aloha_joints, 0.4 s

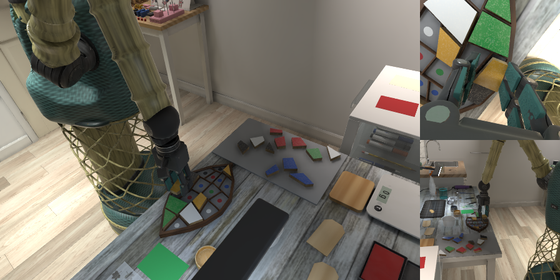R joints 148 9 -16 130 4 -16 72, 534 -380 54, 1 0 -100, -100 7 -1, 42. Torso joints 531. Camera 868 -811 668, -34 68 -65, 93 36 -10
[2.584, 0.159, -0.287, 2.271, 0.073, -0.288, 1.249, 0.37, 0.531]

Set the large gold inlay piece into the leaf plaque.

[2.572, 0.164, -0.286, 2.269, 0.073, -0.277, 1.246, 0.32, 0.531]
